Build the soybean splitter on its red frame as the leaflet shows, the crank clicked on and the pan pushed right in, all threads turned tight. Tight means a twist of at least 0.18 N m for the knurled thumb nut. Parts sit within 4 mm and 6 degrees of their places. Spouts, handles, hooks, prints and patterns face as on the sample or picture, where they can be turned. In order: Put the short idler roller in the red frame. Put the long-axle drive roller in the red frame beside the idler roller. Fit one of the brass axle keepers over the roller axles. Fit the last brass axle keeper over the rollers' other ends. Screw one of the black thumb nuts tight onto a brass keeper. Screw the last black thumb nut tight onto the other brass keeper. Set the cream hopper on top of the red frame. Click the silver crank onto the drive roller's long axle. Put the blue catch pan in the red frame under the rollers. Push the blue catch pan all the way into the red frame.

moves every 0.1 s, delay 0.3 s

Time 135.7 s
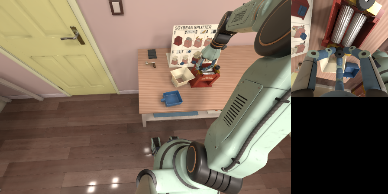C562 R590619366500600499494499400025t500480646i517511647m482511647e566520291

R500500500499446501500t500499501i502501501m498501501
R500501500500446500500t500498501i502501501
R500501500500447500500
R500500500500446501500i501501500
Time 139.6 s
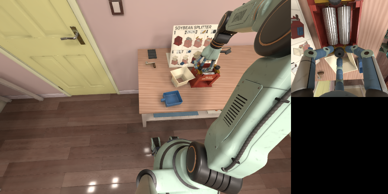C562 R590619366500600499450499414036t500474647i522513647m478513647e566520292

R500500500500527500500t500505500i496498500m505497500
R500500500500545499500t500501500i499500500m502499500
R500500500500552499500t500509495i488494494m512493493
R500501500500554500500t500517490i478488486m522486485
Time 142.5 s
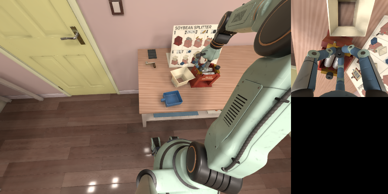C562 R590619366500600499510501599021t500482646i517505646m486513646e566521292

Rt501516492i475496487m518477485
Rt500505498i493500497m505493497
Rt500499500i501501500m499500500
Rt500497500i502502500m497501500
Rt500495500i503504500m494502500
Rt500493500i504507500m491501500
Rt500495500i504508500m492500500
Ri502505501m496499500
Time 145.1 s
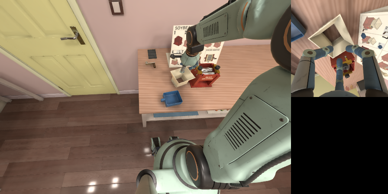C562 R562618362520595523563469571038t500473646i524514647m477514646e552510274

R480508493507517488500
R482507494507515488500
R487505495506511490500
R492503496504507493500
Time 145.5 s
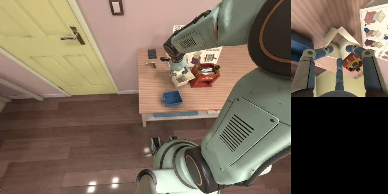C562 R552621358539589524575455549038t500473646i524514647m477514646e546512277

R496502498502504497500
hold
hold
hold
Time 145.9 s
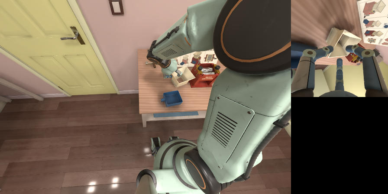C562 R547623356556580523573440531038t500473646i524514647m477514646e539515282

R503506500499499500500t500501500i497498499m502498499
R505512501t500509497i488493495m512493495
R507518502499499500500t500502500i496498499m503498499
R508520502t500509497i488493495m512493495
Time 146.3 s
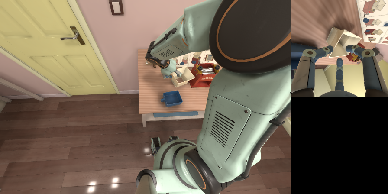C562 R546624356557579523573439530038t500473646i524514647m477514646e539515283

R508519502500499500500t500499502i503502503m497502503
R507517502t500505499i494496498m506497499
R506515502t500496502i506504503m494503503
R506515502
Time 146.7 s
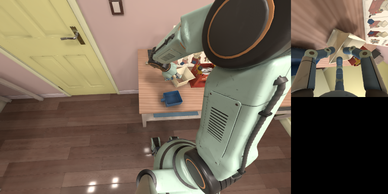C562 R550632357556579523573439532019t500480644i514508643m486508643e538518287

R505513503
R504511502
R503506501m499501501
R501502500
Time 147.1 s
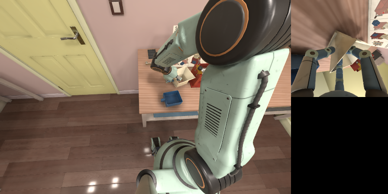C562 R552639358556579523573439532027t500478646i518511646m482510646e538521291

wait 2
Rt500505500i496498500m505497500
hold
Ri496497500m505497500
Rt500505500i496497500m505497500
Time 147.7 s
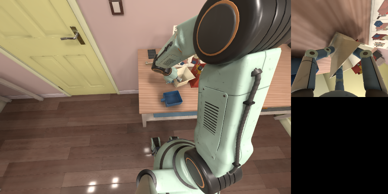C562 R553641358556579523573439532030t500477646i520512646m480512647e538522293

Ri496497500m505497500
Rt500504500i496498500m505497499
Rt500505500i496498500m505497499
Ri496498500m505497500
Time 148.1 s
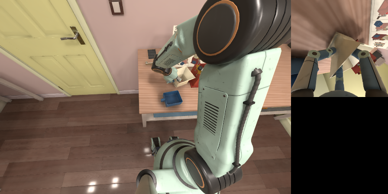C562 R553641358556579523573439532019t500482646i515509646m485508647e538522293

Rt500505500i496497500
Rt500499500i496497500m504497500
Ri495497500m505497500
Ri495497499m504497499
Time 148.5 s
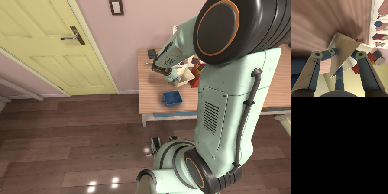C562 R553641358556579523573439532008t500488647i511506647m491505647e538522293

Rt500508497i492495495m509495495
Rt500520489i478487482m523487481
Rt500530480i467481467m534480465
Rt500531477i465480463m536479461
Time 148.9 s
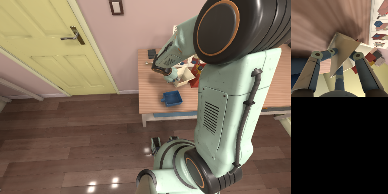C562 R553641358556579523573439532003t500487647i507504648m494504648e538522293

hold
hold
R500492500t500529479
R500482499500500501500
R500469497500497506500
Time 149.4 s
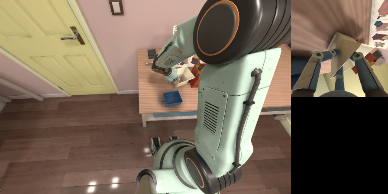C562 R553641358556580523573439532000t500491645i505503645m496503646e538522293

R501457494499494512500
R502450491498492518500
R503448491498491521500
R507449492499489518500
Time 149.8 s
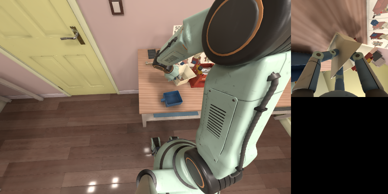C563 R553634357552582524575443533000t500491645i505503645m496503646e541518287

R512452493499486514500
R520454494499483509500
R528454495498480504500
R535454495498477499500
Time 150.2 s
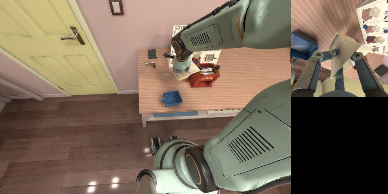C562 R554612354524593527582465546000t500491645i505503645m496503646e550507265

R541454495498475496500
R544457495498474493500
R547461496498473490500
R549468497500472488500
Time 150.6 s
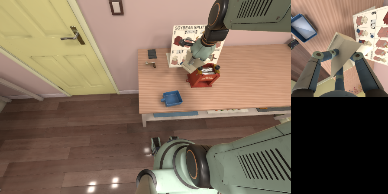C562 R565592352508595530567473569000t500491645i505503645m496503646e552504251

R547479498502473489500
R544498500507475491500
R539519503511478493500
R529537505514483496500
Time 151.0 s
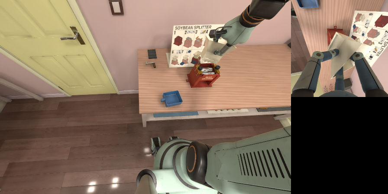C562 R585575350507595531531468590000t500491645i505503645m496503646e552503249

R519549506516488499500
R511550505515494501500
R506544504512497502500
R502531502508499502500
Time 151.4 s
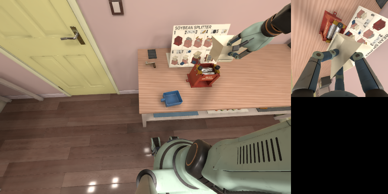C562 R602581352502588547498453588000t500491645i505503645m496503646e553504252

R500519501504500501500
R499508500502500500500
hold
hold
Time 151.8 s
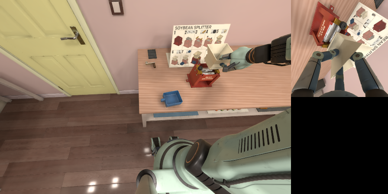C562 R605599354497578562494438578000t500491645i505503645m496503646e558505258

hold
R500506501500500501500
R500512503500501501500
R501517502500501501500
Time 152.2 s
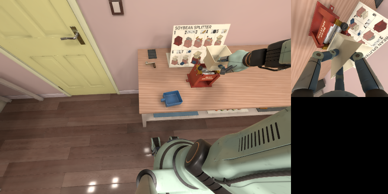C562 R605601354497577563494437577000t500491645i505503645m496503646e559505259

R500519501
R500516500
R500512500
R500509499
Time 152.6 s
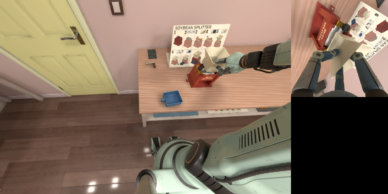C562 R605606355496578563496437577000t500491645i505503645m496503646e561506262

R500508500
R500505502
hold
hold
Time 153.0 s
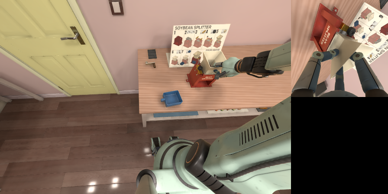C562 R605611355496577563496437577000t500491645i505503645m496503646e563507265

hold
R500501504
hold
R500502505
hold
Ri466481465
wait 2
R500501503
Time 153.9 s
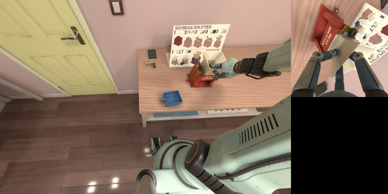C562 R605612355496578563496437577000t500491645i505503645m496503646e564507266

R500501502
R500501501
R500501500500500499500
hold
R500500500
hold
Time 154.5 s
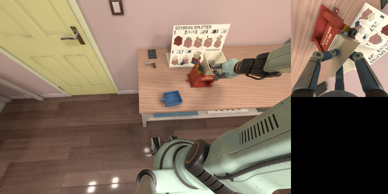C562 R605613354496577563496437577000t500491645i505503645m496503646e564507265

hold
R500501500m534479463
Rt500520487i475485477m525485476
Rt500503497i495497494m505497493
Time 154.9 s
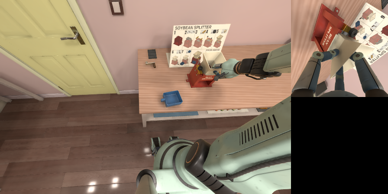C562 R605613354497578563495437578000t500491645i505503645m496503646e563507265

Rt500490501i511506501m488506500
Rt500487502i512506501m487506501
Rt500487502i512505502m488505502
Rt500494502i508503502m491503502
Rt500499501i503501501m497502501
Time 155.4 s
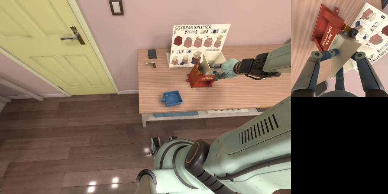C562 R605613354497578563495437577007t500487645i509507645m492506645e564507265

Rt500501500m499501500
hold
hold
R500493497
R500486494
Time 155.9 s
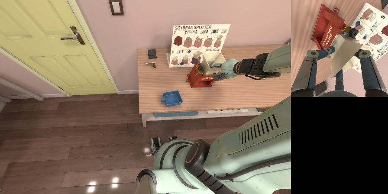C562 R605613354497578563495437577027t500478647i519510647m482511647e564507265

R500478491
R498471491
R487467499498500500500
R475467511496500499500
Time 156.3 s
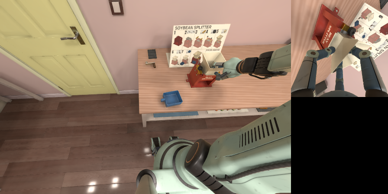C562 R605609352497578563495437577027t500479647i519510647m482511647e562506263

R464472523494500498500
R458481529493500497500
R452493533492500497500
R449505533492500497500
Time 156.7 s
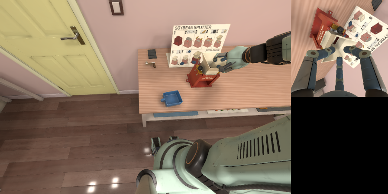C562 R598595354498580560494440580027t500479647i519510647m482511647e555504254

R448513533492500497500
R449517531492500497500
R449520531492500497500
R450522530492499497500
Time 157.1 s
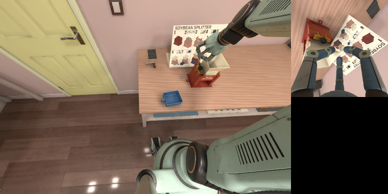C562 R576593368503587550491451586027t500479647i519510647m482511647e554505257

R450524529492499497500
R451525529493500498500
R450526529493500498500
R451527528493499497500
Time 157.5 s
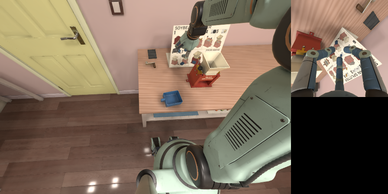C562 R554602381507592538488463592027t500479647i519510647m482511647e552510274

R451529527493499497500
R451531526493499498500
R452531525493499498500
R454532524493499498500
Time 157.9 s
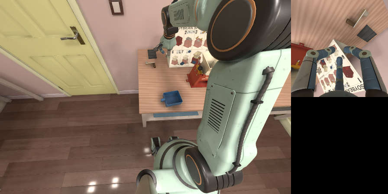C562 R532614393512596527486475596027t500479647i519510647m482511647e544522294

R459531521494499498500
R463530518495498498500
R474521513
R485512508499500500500
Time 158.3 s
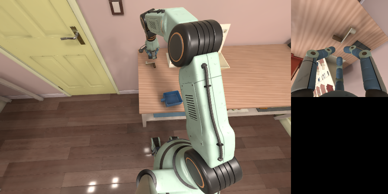C562 R511628403516598516484487598027t500479647i519510647m482511647e531543311

R494504503
hold
hold
R500500500
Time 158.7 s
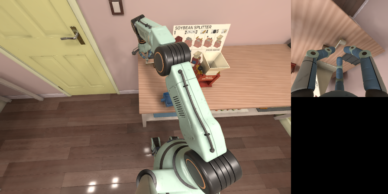C562 R501637407517598511483492598027t500479647i519510647m482511647e523562320

R500501500t500495500i504503500m495502500
R500505501
R500511501500499500500m496502500
R500518501501499500500i502501500
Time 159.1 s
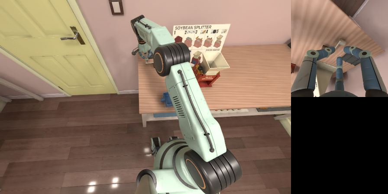C562 R501637407517598512483491598027t500478647i519510647m482511647e523563320

R501523501501499499500
R501522501
R500519501
R500514501
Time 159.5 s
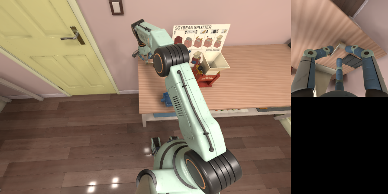C562 R501643408517598513482491598036t500474647i522513647m477513647e523564321

R500511500
R500506499
hold
R500500500
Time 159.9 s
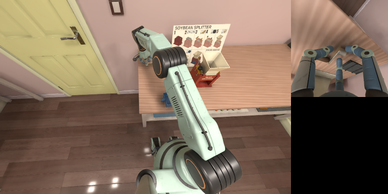C562 R501650408518598513481491598037t500474647i523513647m477513647e522568322

hold
Rt500505500i495497500m504498500
hold
Rt500505500i495497500m504498500
Rt500505500i495497500m504498500
Rt500505500i495497500m504498500
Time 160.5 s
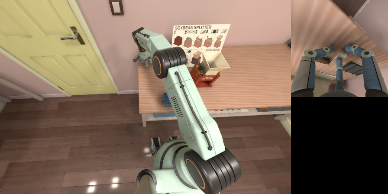C562 R501651408518598513481491598035t500475647i522513647m478513647e522568322

Rt500505500i495497500m504498500
Rt500505500i497498500m505497500
Rt500505500i499500499m500500499
Rt500505500m500501499
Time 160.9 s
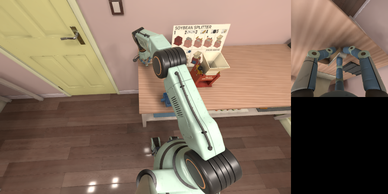C562 R501651408518598513481491598022t500482647i516509647m482510647e522568322

Rt500505498i490495496m509495496
Rt500516490i475486484m526486485
Rt500526482i464479470m537479471
Rt500529479i462479465m539479466
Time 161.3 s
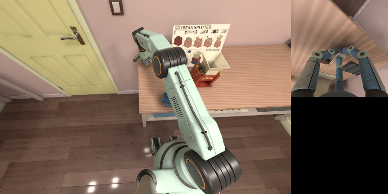C562 R501651408518598513481491598018t500487647i515509647m482510647e522568322

Ri463481467
Rt500527480
hold
hold
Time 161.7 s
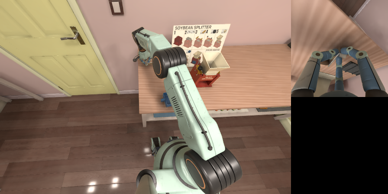C562 R501651408518598513481491598011t500490645i512505645m485507646e522568322

R500493500
R500484501500500501500
R501471503502499502500
R503461506505497504500
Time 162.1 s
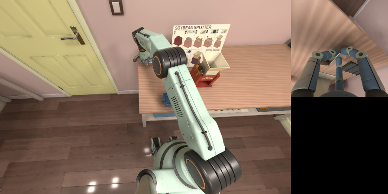C562 R501651408518598513481490598010t500490645i512505645m485507646e522568322

R505452509508496507500
R506445512509495509500
R507441513510494509500
R509441513511493509500t500526481i463483467m539480466
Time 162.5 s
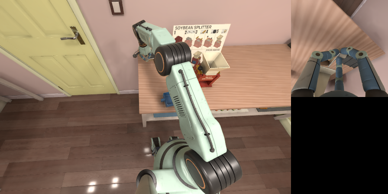C562 R502640410514598517480486597010t500490644i512505645m485507646e524561320

R519443509511491506500
R531448504510489503500
R543456498509488499500
R551465493507486495500
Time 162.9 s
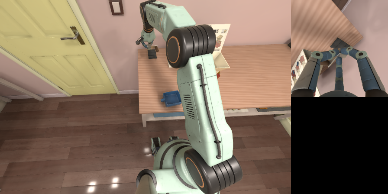C562 R504614416498595532474468591010t500490644i512505645m485507646e532545313

R555473489505486491500
R558479486504486489500
R559484484503486488500
R560488483502486488500
